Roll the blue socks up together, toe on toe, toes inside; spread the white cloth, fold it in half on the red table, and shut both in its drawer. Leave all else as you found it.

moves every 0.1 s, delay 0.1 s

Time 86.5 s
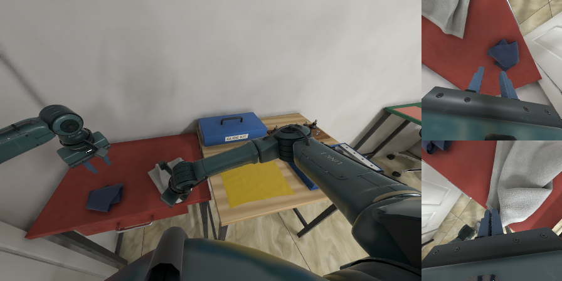C541 R460632318462591518546501589003e553564321 L403602331488598513439503420034e374550257

hold
hold
L507509507498502499500
L518524519496505497500
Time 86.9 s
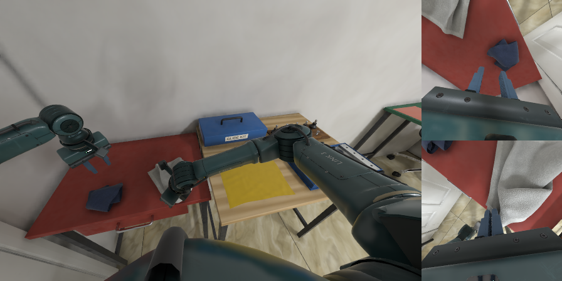C541 R460632319462591518545501589003e553563321 L403603332488598513439503421034e374550258

L526534527495507496500
L528536528496507496500
L528535528496508497500
L528535528496508497500
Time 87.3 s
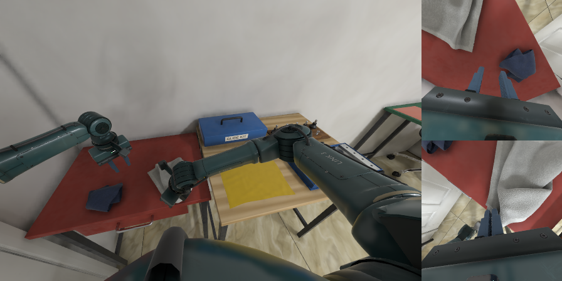C541 R460632318462591518545501589003e553563321 L414616342494600507432501427034e383555269

L527534527496507496500
L524531524496507496500
L518522518497505498500
L511513511499503499500
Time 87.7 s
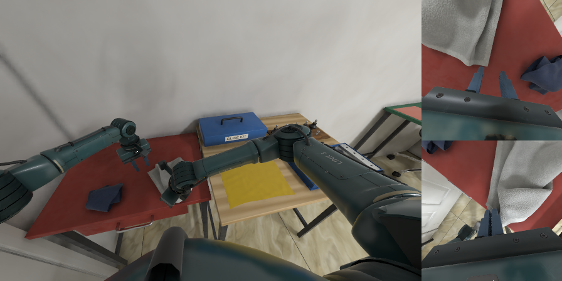C541 R460632318462591518545501589003e553563321 L424630353500600500424500435034e398562282

L505506505
hold
hold
L500502500500500500500
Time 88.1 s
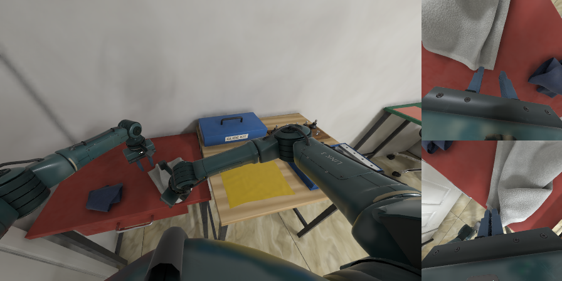C541 R460632318462591518545501589003e553563321 L427633355500600500423500436034e404564285

L501511500
L502520500
L503525499e508508501
L503523499
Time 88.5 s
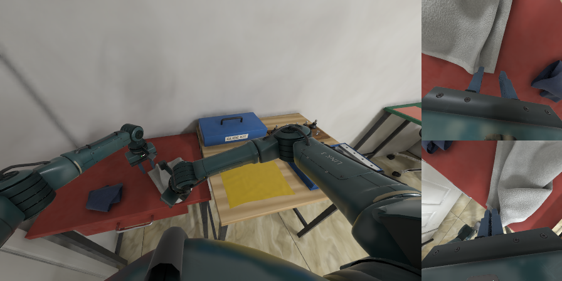C541 R460632318462591518545501589003e553563321 L427638355500600500423500436034e405566285

L502517499
L500511499
L500505500
L500502500
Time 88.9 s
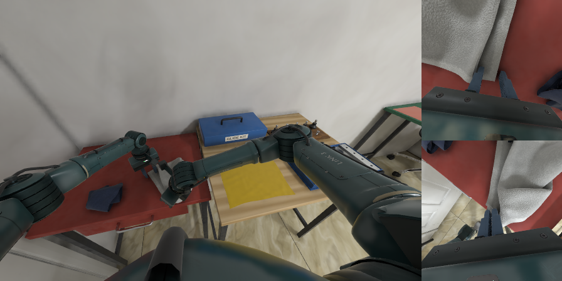C541 R460632319462591518545501589003e553564321 L428645355500600500423500436034e408569285

hold
R500500500 L500501500500500501503
hold
hold
hold
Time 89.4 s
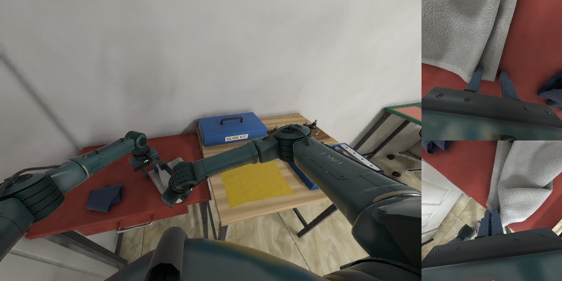C541 R460632318462591518545501589003e553564321 L428645355500600500423500436037e408569285

L500502500
L500502500500500500463
hold
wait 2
L500502499499500500500
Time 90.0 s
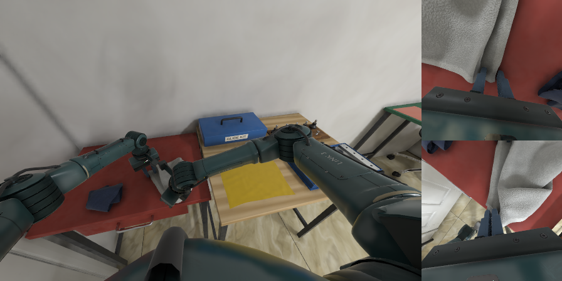C541 R460632318462591518545501589003e553564321 L428645355500600501423500436019e408569285

hold
hold
hold
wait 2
R506490497499495500500 L499485488501492499500
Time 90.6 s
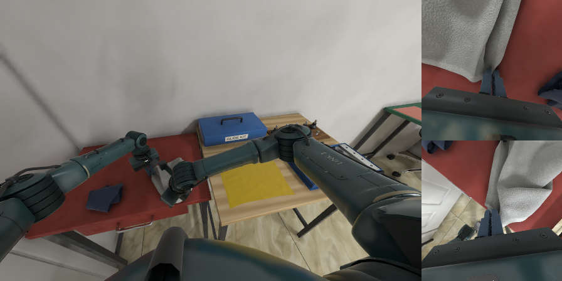C541 R460632319462591518545501589003e553564321 L428645355500600500423500436004e408569285

R512480494498490499500 L498468475503484499500
R515475492498488498500 L497459470504480499500
R515475492498488498500 L498459469503479498500e462483475
R514474494498488498500 L498460470502479497500
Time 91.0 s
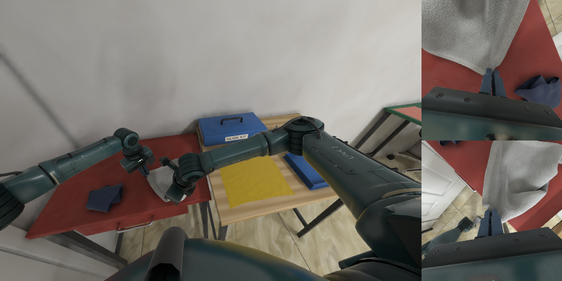C541 R465624316462592511533502595003e559558323 L427632345501600505439504421004e395566278

R512473495499487498500 L499460469501480496500
R511472495499488499500 L499461468499481494500
R510470496500488499500 L499461467498482493500
R509467497500488499500 L500461466497482492500
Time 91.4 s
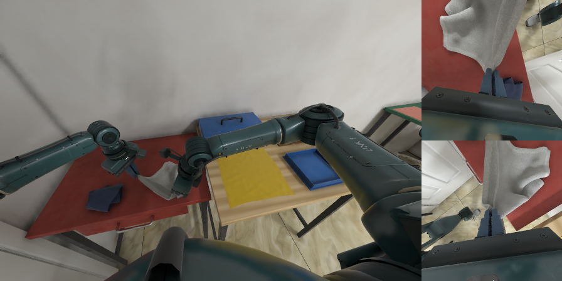C541 R471612314462593503515503599003e565550323 L427616332506600507464508407004e383560267

R507466498500488499500 L501462466497482491500
R507466498501489499500 L501462466496482490500
R507466498501489499500 L501462466496483490500
R508466498501489499500e506480498 L501462466496483490500e484484470
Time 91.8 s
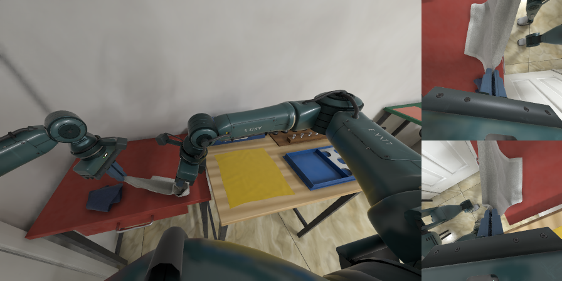C541 R474597313464593498498501600003e569542323 L427600318518598506490507401004e374555256

R508466498500488499500e507481498 L501462466496482490500
R507466498500488499500e505484498 L501462466496482490500
R507469499501489499500e504486498 L501464469497484490500
R505481499 L501478480498490494500
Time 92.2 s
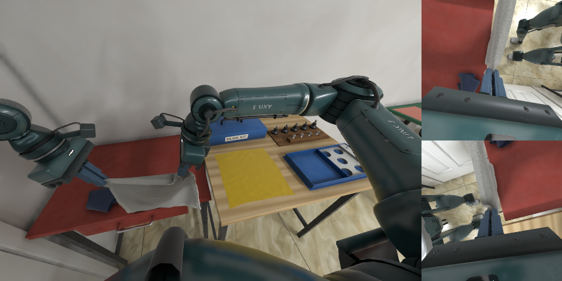C541 R477583312466594493481501598003e572535322 L428584304530595507516502401004e368549242

R502493500500498499500
L500499500
hold
hold
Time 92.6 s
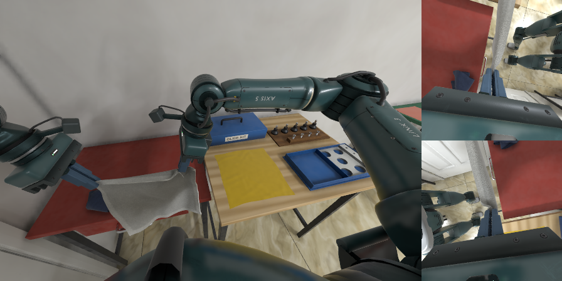C541 R478580312466594492478500597003e572533322 L428580300533594507522500402004e367547237

hold
hold
hold
R500523500503500498500 L499522500501499502500
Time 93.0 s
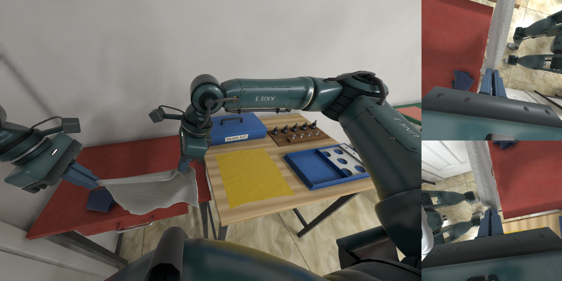C541 R478580312466594492478500598003e572533322 L428580300533594508522500402004e366547237

R500545500506500496500 L499544501503499505500
R499552503507500496500 L499551505505500507500
R498548509508501496500 L497547511506500507500
R497542518509502496500 L495541520507500506500
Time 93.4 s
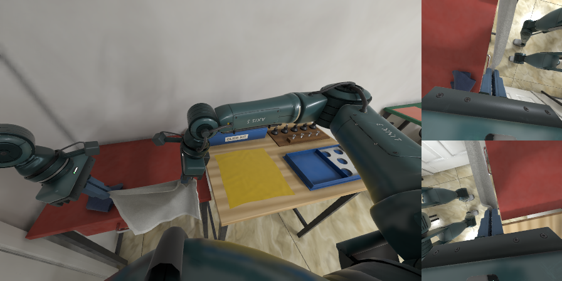C541 R478597313471596500478494597003e569538323 L428597302526596512522507403004e367550236

R495536526510502497500 L492535529508500505500
R494531533510503498500 L490530537508501505500
R493527537510504498500e486507502 L489527541508502505500
R493526539510504498500e484507501 L489526543509502505500e508512519
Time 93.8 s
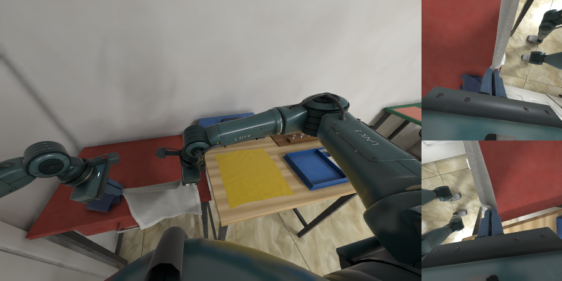C541 R475611325475596514481481596003e564544324 L425611315520596522520518404004e369556241

R492525540510503498500e484510501 L488525543510501505500e510509519
R493525539510503499500e483511500 L488524544510501506500e511508519
R494528539510504498500 L488527543509502505500
R493526540510505498500 L488525544509502505500
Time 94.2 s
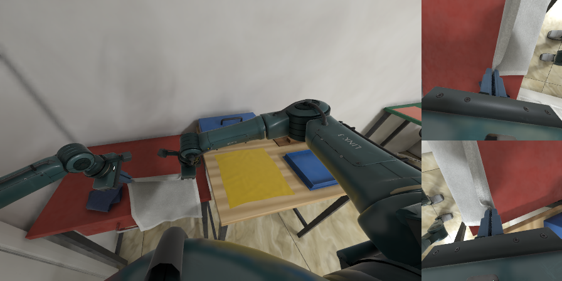C541 R471623341478593528485469594003e557548324 L420622333514593534516531406004e373562249

R493525539510504498500 L487526543509501505500
R494523538511504498500 L488523542509501505500
R495521538511503498500 L488520540510501505500
R495518537510503499500 L488517538510500505500e515509518
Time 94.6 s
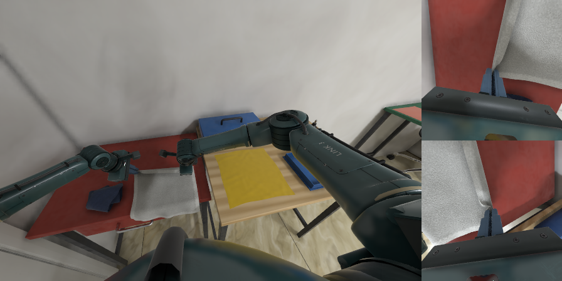C541 R468633357482589542489456589003e548554323 L416633351510589544511543411004e380568258

R495514537510503499500 L488514537510499504500
R495511536510502498500 L488510536509498504500
R495509536510502498500 L488509534509498504500
R496509535510502498500 L488508534510498504500
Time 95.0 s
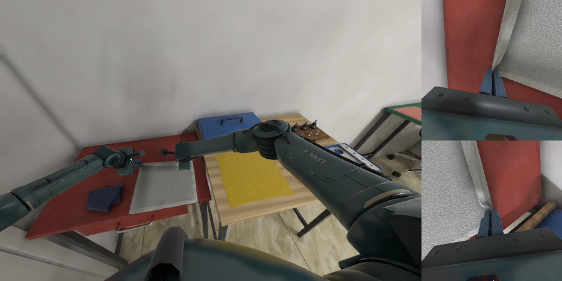C541 R464638372484583554491444583003e539560321 L413638366505583556509555417004e387572265

R497508532510502499500 L489507531509498504500
R499505521507502499500 L491504520506498503500
R502502509
hold
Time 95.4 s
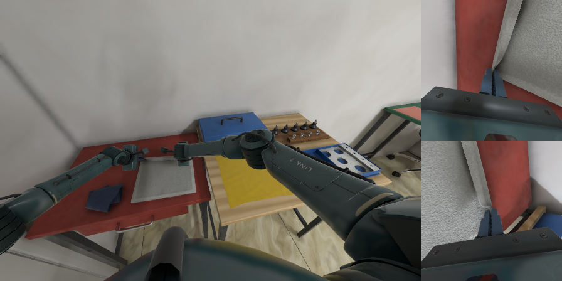C541 R462641382485577563492436576003e531565317 L410641377501577564508564423004e394576271

hold
R500500500500500500500
hold
hold
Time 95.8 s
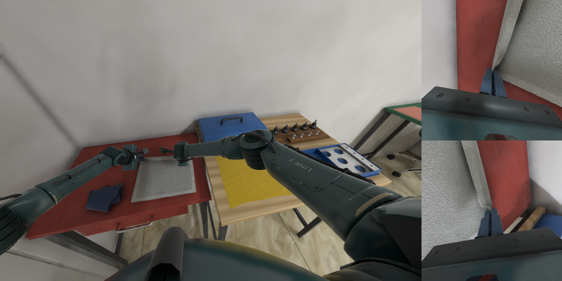C541 R461641382484576563492436576003e530565317 L410641377501577564508564424004e394576271

L497500500
R502500501500501499533 L497500500500500501532
R503500502
R504500502500501499500 L498499500500499500500
R503492501496500497500 L500492500496496500500
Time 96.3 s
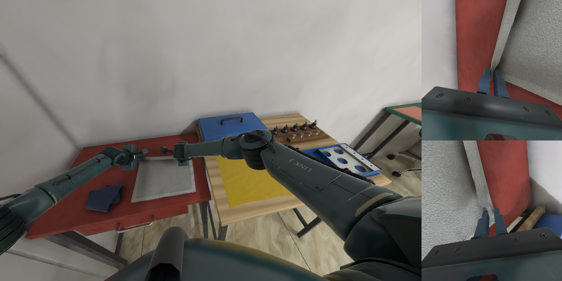C541 R462641382485576563492436576022e530565317 L409641377500577564508564423019e394576271

R502484498491498495500 L500482499491493501500
R501479495488496494500 L500476496488491502500
R501478492487496494500 L500478491486491501500
R504484482487497495500 L503484481486493500500
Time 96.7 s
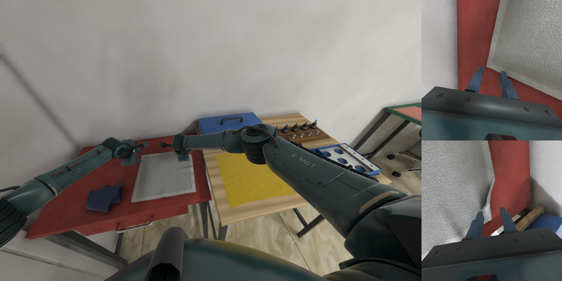C541 R463635382489583554486445582036e531560318 L409635376494583555514555418036e395572274

R508491472487499496500 L506491470487496500500
R512497464487500497500 L508498460487499499500e485494489
R514501458486501498500 L511502453486500497500e483495485
R515504455486502497500 L511504450486501497500e483498483
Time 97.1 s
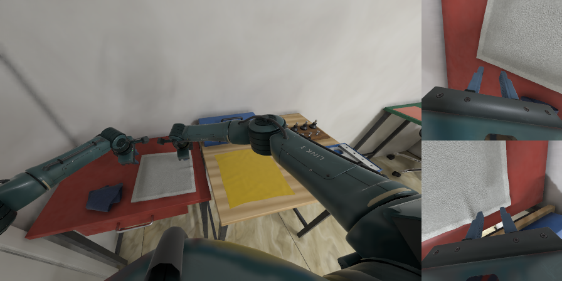C541 R466630371493593537480462591036e536556321 L411630364491592537520538410036e391568273

R515504454487502497500 L512505448486501497500e484500482
R515504453487501497500 L512505448486501497500e486500483
R516503454486501498500 L512504449486502497500e487499483
R515503457487502498500 L511504452487502497500e489500485
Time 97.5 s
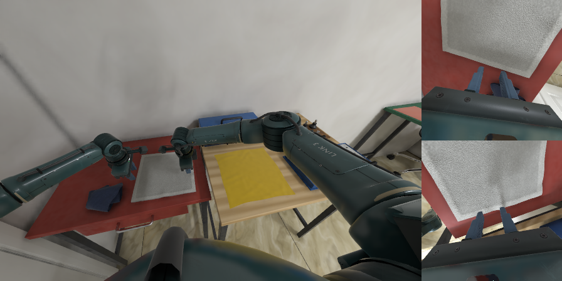C541 R473631351497598518481481596036e544555323 L416631342495598518520519404036e384567266

R513503461489502498500 L510504457489501497500e491501486
R509503471491501498500 L507503469492500498500e494500490
R505502484 L504502481495500499500
R502501493497501499500 L503502492497500499500
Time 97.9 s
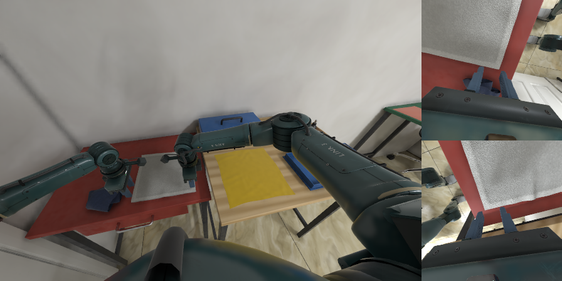C541 R478633335500600502482498598036e550556323 L420633325499600503519503402036e380567260

L501501497
R500500500500500500500
hold
hold
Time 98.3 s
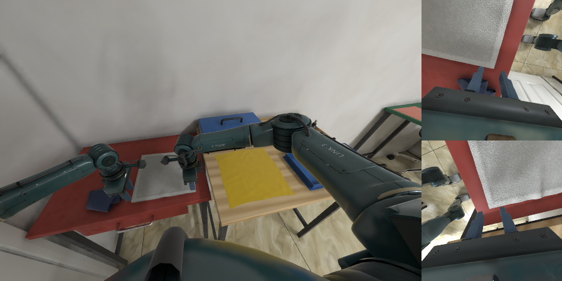C541 R479633333501600500483500599036e550556323 L420633322500600500519500402036e380567259

R498511499 L502510501
R497521498 L503521500
R497525497 L504525500
R497523497 L503523500
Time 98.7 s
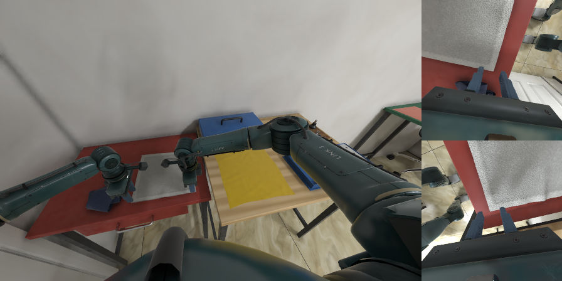C541 R478637333501600500483500599036e549559322 L421637322500600500519500402036e381569260

R498518498 L502517500
R499511499 L501511500
R499505500 L500505501
hold
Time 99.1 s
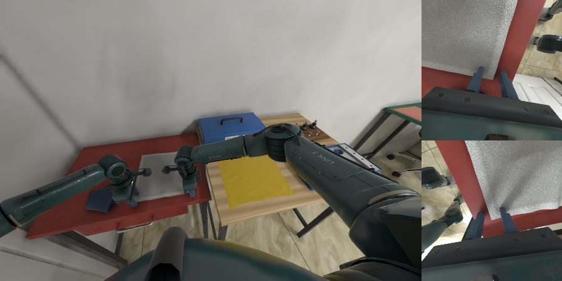C541 R477645332501600500483500599036e547563321 L422645322500600500519500402036e383573260

hold
hold
R500503499499500500464 L500502500500500500464
hold
hold
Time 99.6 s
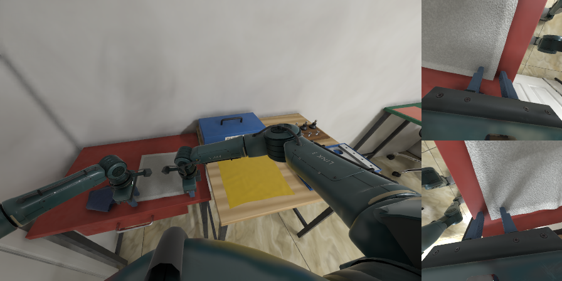C541 R477645332501600501483499599034e547563321 L422645323499600501519501402032e383573260

hold
R501503498
hold
hold
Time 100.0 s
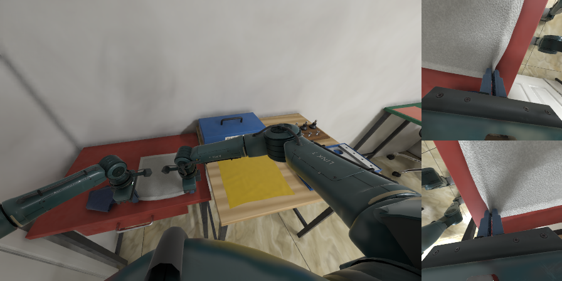C541 R477645333501600501483499599004e547563321 L422645323499600501519501402004e383573260

hold
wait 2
R497484512501499502500 L498482512502501498500
R493466525504498505500 L497463526505501497500
R491458536507499506500 L496457536508501498500e499483511
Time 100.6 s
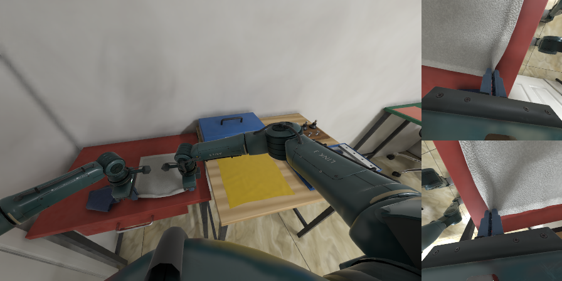C541 R476638338497600503481496598004e548559322 L421638328502600504518504402004e383570261

R491464541510499505500 L495463540511500499500e501484512
R490471547514499504500 L492471546514500501500
R490478550517500503500 L490479550517500503500
R491490549518500503500 L491491549518500504500
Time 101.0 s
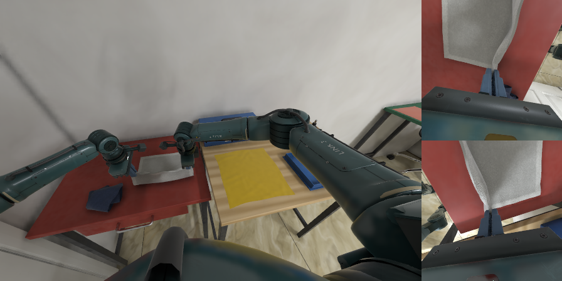C541 R472626354491598519481480596004e548553323 L419626344502598520518519404004e384566265

R492502547519500504500 L491501547519500504500
R492514544519500504500 L492513544519501503500
R492521542518500503500 L492521542519500503500e512513506
R493525536516499503500 L493526536517500503500
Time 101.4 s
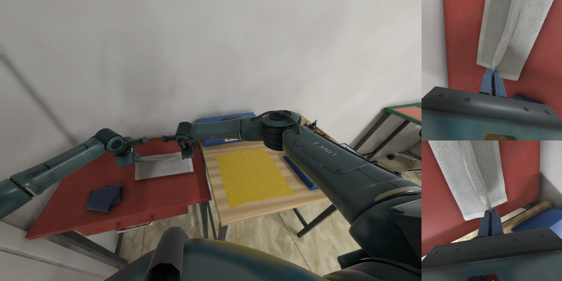C541 R468629376487588546483452586004e541556322 L415629366497588548516548414004e389570270

R495526530514499503500 L494527530514500503500
R496527524512500502500 L495527524511500503500
R496525518509500502500 L497525519509500502500
R498516510505500501500 L498516511
